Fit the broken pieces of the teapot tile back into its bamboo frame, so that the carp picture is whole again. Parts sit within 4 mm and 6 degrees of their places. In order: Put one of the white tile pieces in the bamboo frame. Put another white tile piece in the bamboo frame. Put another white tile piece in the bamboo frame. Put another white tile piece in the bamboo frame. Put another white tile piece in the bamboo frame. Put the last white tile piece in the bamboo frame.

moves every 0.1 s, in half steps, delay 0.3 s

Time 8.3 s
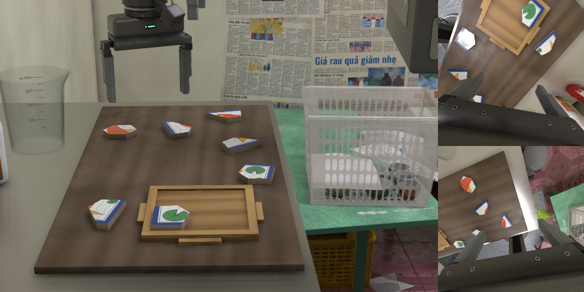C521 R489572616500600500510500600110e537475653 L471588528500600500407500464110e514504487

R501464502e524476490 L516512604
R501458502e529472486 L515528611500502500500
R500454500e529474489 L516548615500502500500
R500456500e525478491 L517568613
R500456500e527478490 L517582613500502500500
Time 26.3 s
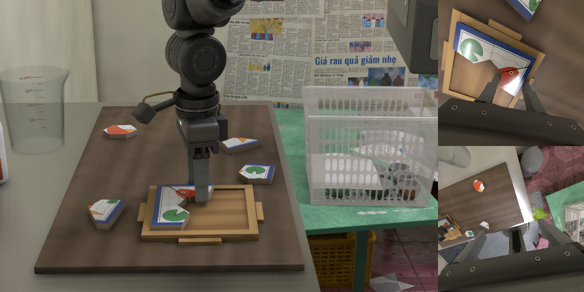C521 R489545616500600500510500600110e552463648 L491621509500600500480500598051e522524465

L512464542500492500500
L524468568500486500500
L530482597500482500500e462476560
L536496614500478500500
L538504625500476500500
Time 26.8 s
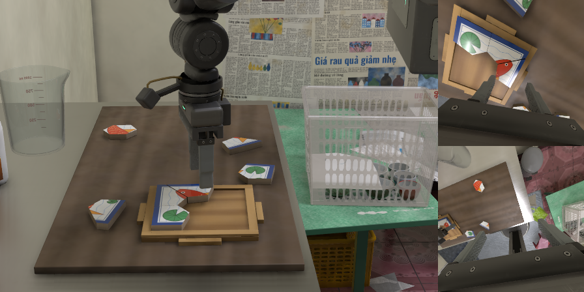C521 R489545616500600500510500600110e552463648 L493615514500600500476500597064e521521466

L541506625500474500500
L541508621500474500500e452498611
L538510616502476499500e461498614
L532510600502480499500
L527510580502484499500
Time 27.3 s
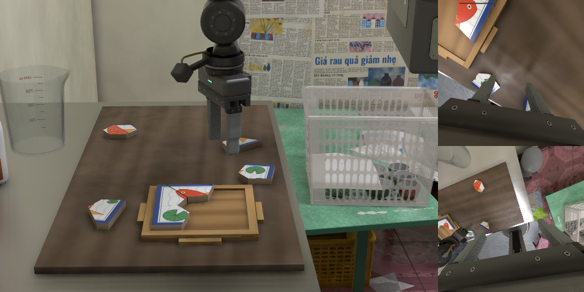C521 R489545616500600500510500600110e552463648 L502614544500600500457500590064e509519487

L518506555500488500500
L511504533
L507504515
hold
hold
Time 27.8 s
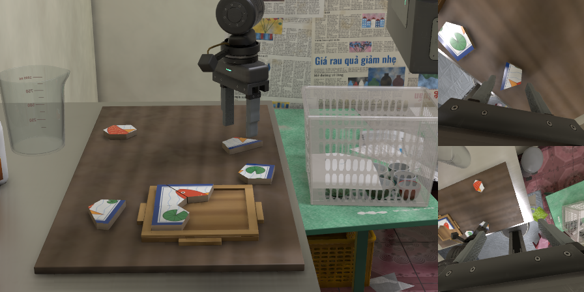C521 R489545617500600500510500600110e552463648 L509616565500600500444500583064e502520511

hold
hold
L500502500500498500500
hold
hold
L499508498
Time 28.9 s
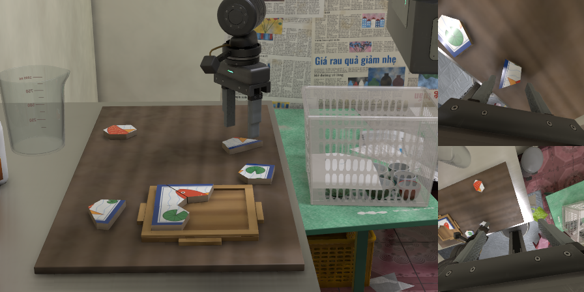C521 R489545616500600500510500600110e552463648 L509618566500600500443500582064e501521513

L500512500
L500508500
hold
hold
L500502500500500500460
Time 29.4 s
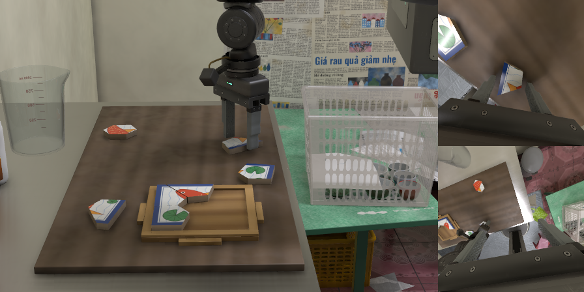C521 R489545616500600500510500600110e552463648 L509623566500600500444500583064e500525513

L500502500500500500460
L501502502500500500460
L501502502500500500460
L500502500500500500490
L500502500500500500490
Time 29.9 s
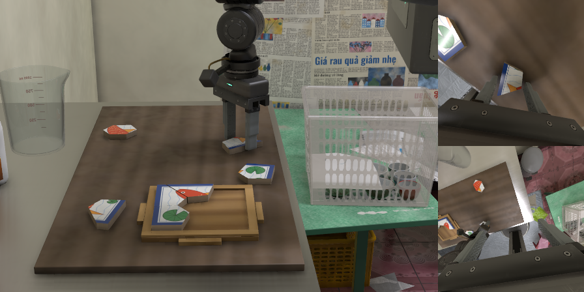C521 R489545616500600500510500600110e552463648 L509623566500600500444500583048e500526513

L500502500500500500490
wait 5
L501486497
L499472491500502500500
L495462470500506500500
L491462444500512500500e520460438
L486476414500516500500e527470412
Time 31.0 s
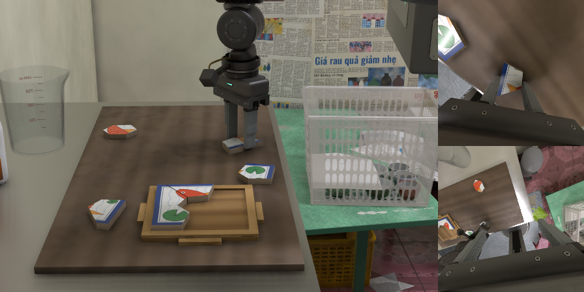C521 R489545616500600500510500600110e552463648 L509622566500600500444500583045e501525513

L483490390500522500500e536486392
L481500377500524500500e545498377
L480502375500524500500e554502379
L480502375499524498500e561502386
L480502378499526498500e564506398
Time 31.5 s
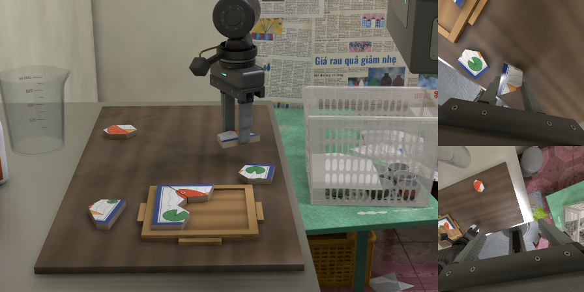C521 R489545617500600500510500600110e552463648 L506614549500600500454500589045e506518495

L483504379498526501500e568508405
L481506377498526501500e571510410
L481508380500524500500e570512423
L481508384500524500500e564514436
L484508399498522501500e553512450
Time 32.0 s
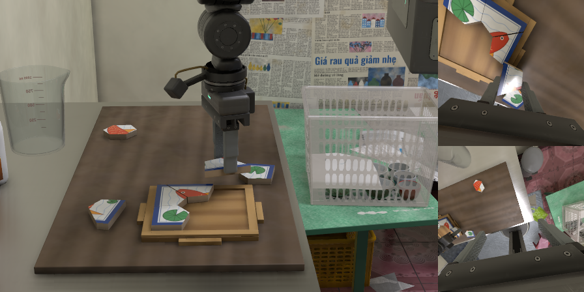C521 R489545616500600500510500600110e552463648 L501615517501600500475500597045e522520466

L488508420498518501500e540508466
L492506446498512501500
L494504468498506501500
L496502486
hold
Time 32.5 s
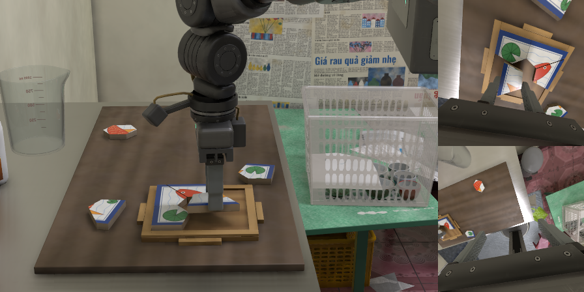C521 R489545616500600500510500600110e552463648 L497616489501600500494500600045e537524451

hold
hold
hold
hold
hold
L500504500500502500500
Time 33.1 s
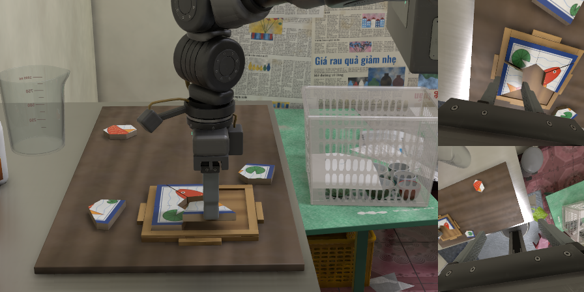C521 R489545616500600500510500600110e552463648 L496617485500600500497500600045e539524449

L500506500
L500508500
L500510500
L501512502
L501514502
L500514500
L499512498
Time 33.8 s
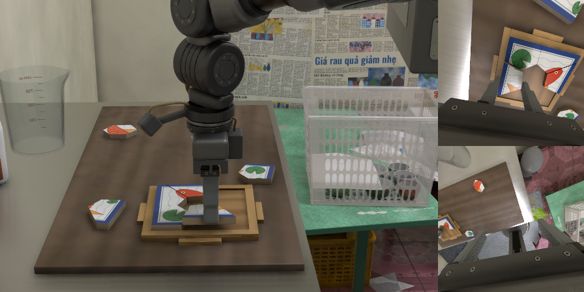C521 R489545616500600500510500600110e552463648 L496618485500600500497500600045e538525449

L499508498
L500506500500500500510
L500504500500500500507
hold
hold
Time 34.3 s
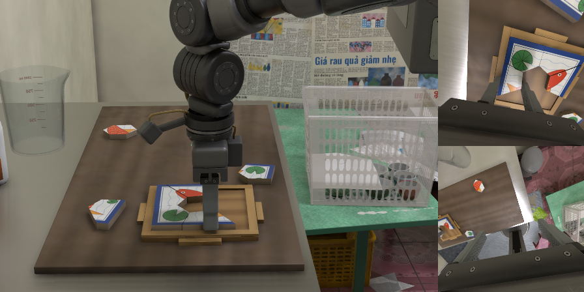C521 R489545616500600500510500600110e552463648 L496621485500600500498500600045e538526449

hold
hold
L497486502
L489472505500500500540
L468466509500502500540
L446470515500506500540
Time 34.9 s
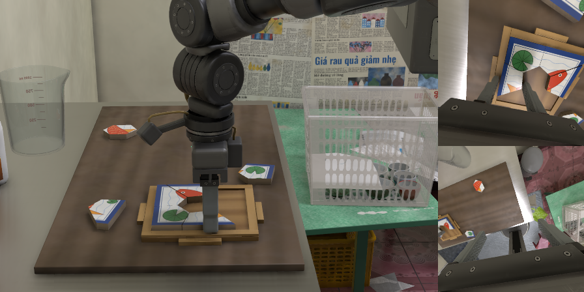C521 R489545616500600500510500600110e552463648 L496621485500600500498500600052e538527449

L421482521500508500533
L408496523500508500500e436482564
L402506524500508500500
L406510524500508500500
L420512522500506500500
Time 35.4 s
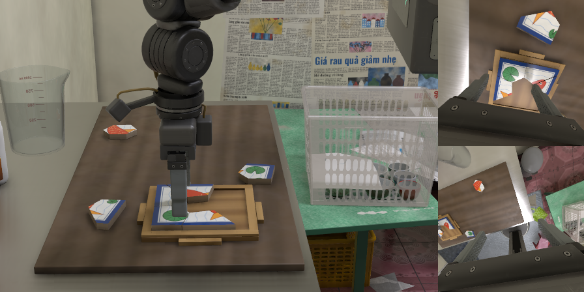C521 R489545616500600500510500600110e552463648 L483614488500600500501500600092e531523455

L435510517499506503500
L457508511499504503500
L473506505
L488504503
hold
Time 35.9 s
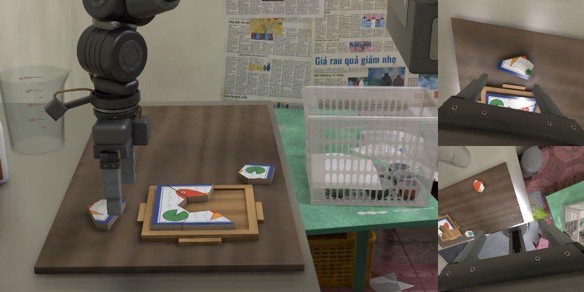C521 R489545616500600500510500600110e552463648 L462616494500600500508500600096e516523473

hold
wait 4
L500510500
L500518500
L501526502
L501528502
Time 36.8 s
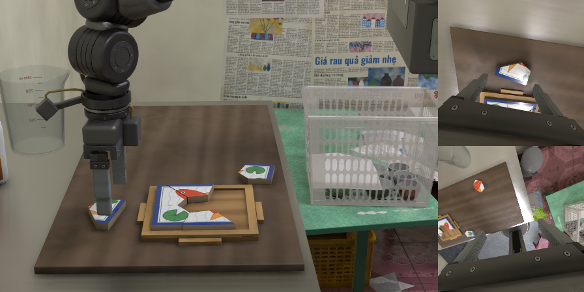C521 R489545616500600500510500600110e552463648 L460616494500600500508500600096e514524476

L501526502e497520499
L500518500e500520496
L502512499
L500506500
hold
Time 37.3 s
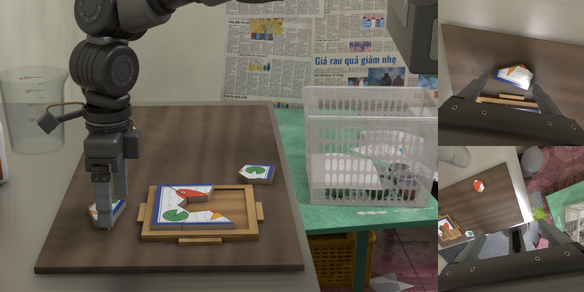C521 R489545616500600500510500600110e552463648 L460621494500600500508500600096e513528476

hold
L500502500500500500460
L500502500500500500460
L502502499500500500460
hold
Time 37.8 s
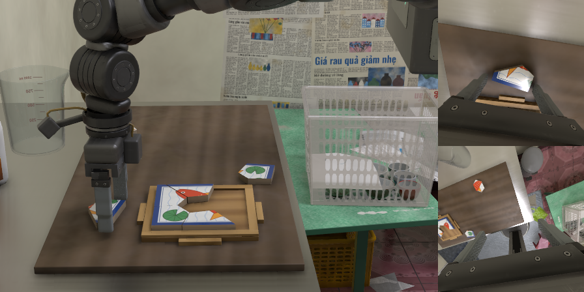C521 R489545616500600500510500600110e552463648 L460623494500600500508500600096e513529476

L500502500500500500460
L500502500500500500490
L501502502500500500490
L501502502500500500490
hold
L500502500
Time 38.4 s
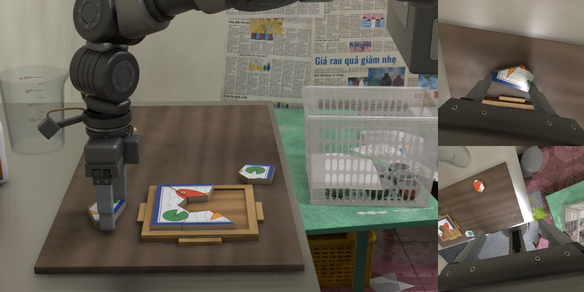C521 R489545616500600500510500600110e552463648 L460623494500600500508500600078e513530476

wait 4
L503486501
L509472499500498500500
L527462497500496500500
L549462495500494500500
L576474492500490500500
L596490491502488499500
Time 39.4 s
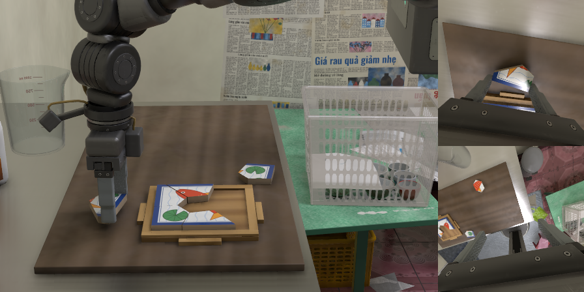C521 R488545616500600500510500600110e552463648 L461619494500600500507500600078e514528475

L607500489501486497500
L610504490501486497500
L607508489500486500500e562504444
L603510492500486500500
L590508493502488499500
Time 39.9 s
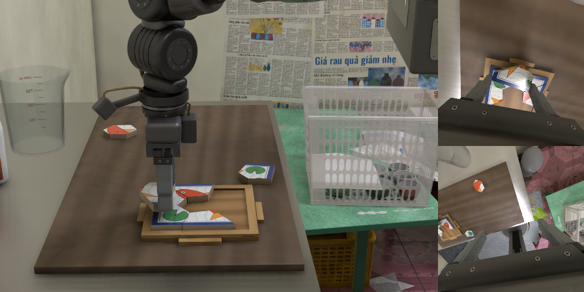C521 R489545616500600500510500600110e552463648 L480615492500600500499500600078e527525459

L572508495501490497500
L547506496
L529506498499496498500
L513504499500498500500
L504502500
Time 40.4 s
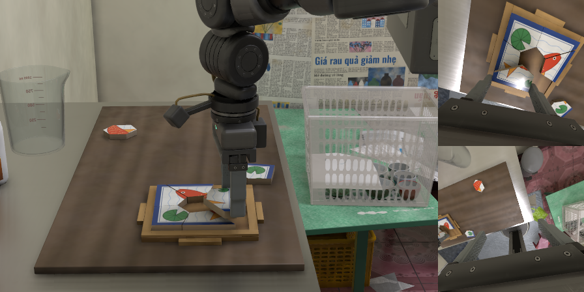C521 R489545616500600500510500600110e552463648 L505616490500600500487500599078e541528447

hold
hold
hold
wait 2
L500502500
L500504500
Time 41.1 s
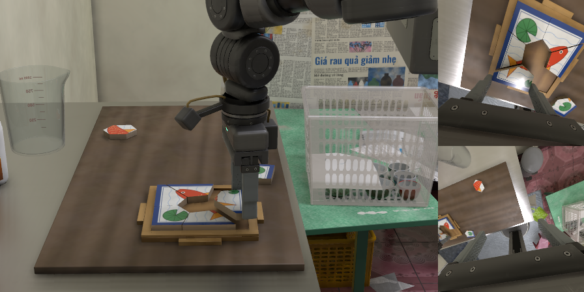C521 R489545616500600500510500600110e552463648 L508617489500600500486500599078e544529445

L500508500
L500512500
L500514500
L500516500
L500514500
L500512500
hold
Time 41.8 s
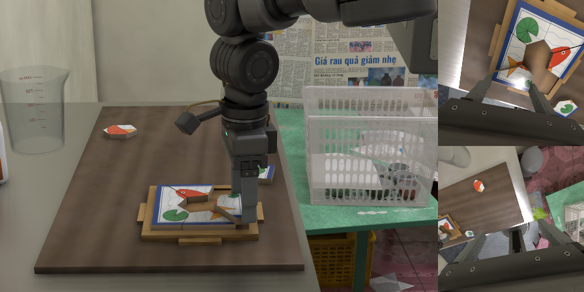C521 R489545616500600500510500600110e552463648 L508619489500600500486500599078e543529445

L501506502500500500510
L501504502500500500506
hold
hold
hold
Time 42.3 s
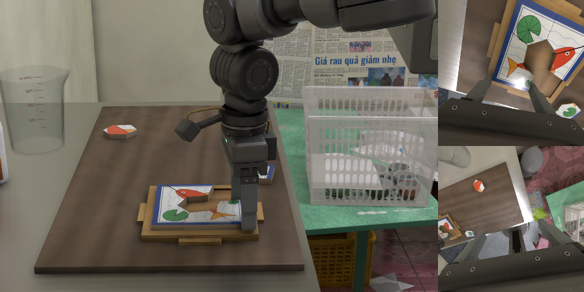C521 R489545616500600500510500600110e552463648 L508621489500600500486500599078e543530445

hold
L501486502500496500500
L503472508500488500500
L504466521500472500503
L506470536500454500500e484474515
L509480551500436500500e472476523
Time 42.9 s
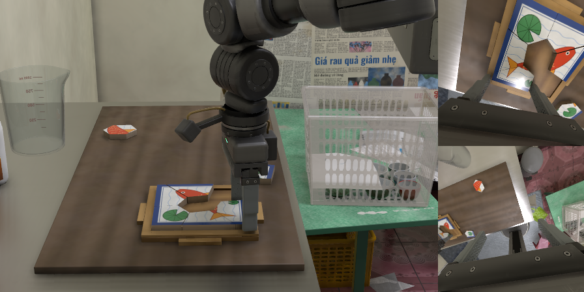C521 R489545616500600500510500600110e552463648 L508620489500600500485500599084e543530445

L511492559500422500500e463482531
L513502562500416500500e458490534
L512504564500414500500e455486538
L512502564500414500500
L512502564500414500500
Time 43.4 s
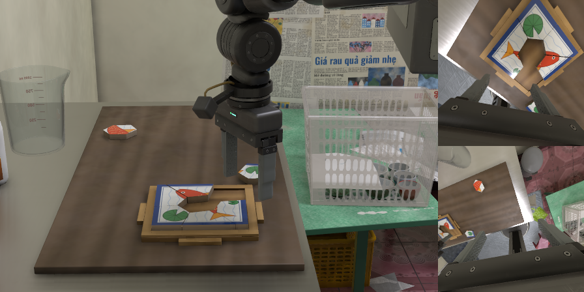C521 R489545616500600500510500600110e552463648 L510613499500600500443500582087e538525450

L513504565502414499500
L513506565502412499500
L513508562500414500500e453492553
L511510559500420500500e456490558
L510510550500430500500e464494548
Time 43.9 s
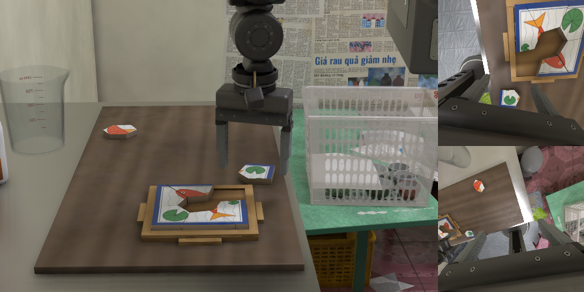C521 R489545616500600500510500600110e552463648 L513614514500600500404500528087e525523461

L509510541502442499500e475498542
L505506527502460499500
L503506517500476500500
hold
hold
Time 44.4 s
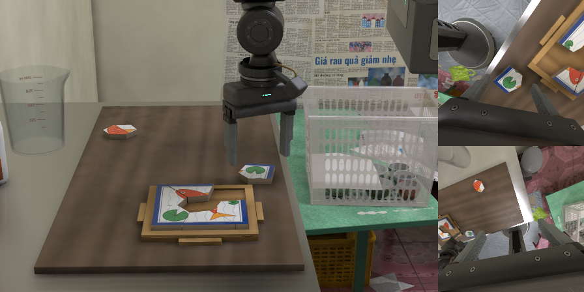C521 R489545616500600500510500600110e552463648 L516615529500600500408500460087e515522475

hold
hold
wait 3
L500508500
L500516500
L500526500
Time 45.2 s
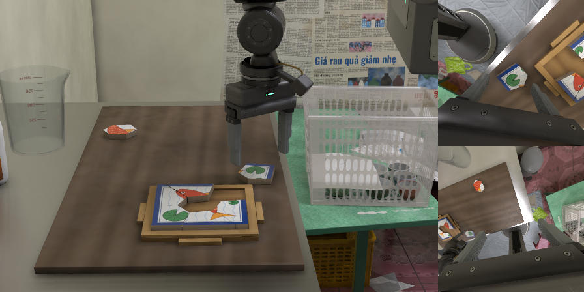C521 R489545616500600500510500600110e552463648 L516616532500600500415500447087e513522477

L500530500500502500500
L502526499
L502518499
L500512500
hold
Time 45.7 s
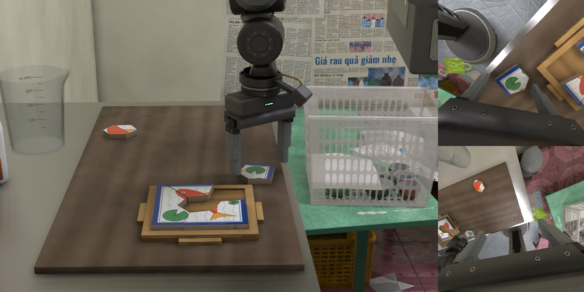C521 R489545616500600500510500600110e552463648 L516621532500600500415500447087e513526478

L500504500
L500502500500500500460
L500502500500500500460
L500502500500500500460
hold
L500502500500500500460
L500502500500500500490
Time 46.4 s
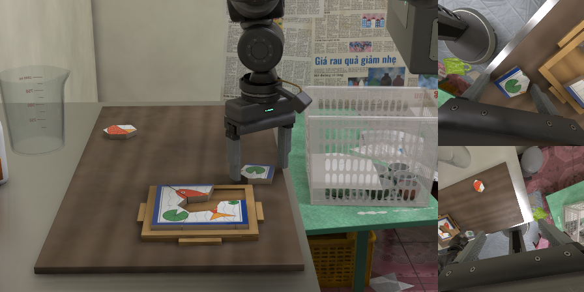C521 R489545616500600500510500600110e552463648 L516623532500600500415500447087e512528478

L500502500500500500490
L500502500500500500490
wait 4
L500486500
L498472497
L491462482500496500500
L481462462500492500500
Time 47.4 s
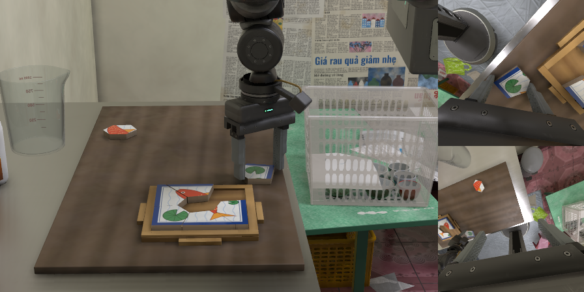C521 R489545616500600500510500600110e552463648 L516623532500600500415500447069e512528477

L467476436500486500500
L456494415500480500500e555496430
L455508413500480500500
L460512426500484500500
L474512450498490501500
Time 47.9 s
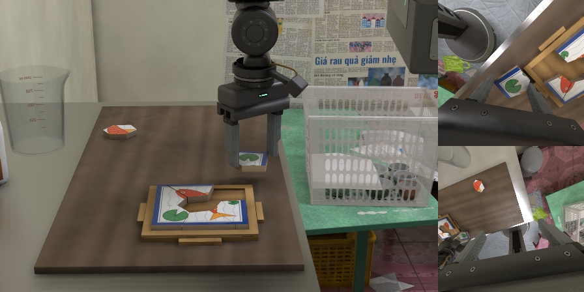C521 R489545617500600500510500600110e552463648 L512615524500600500418500443069e519523469

L484508470498492501500
L494504487
hold
L500502500
hold
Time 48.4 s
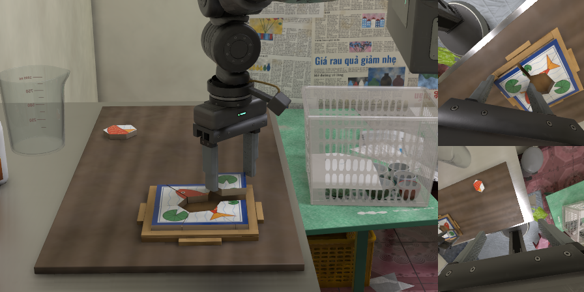C521 R489545616500600500510500600110e552463648 L503616508500600500426500433069e528525458

hold
hold
hold
L502502499
L502504499
L502508499
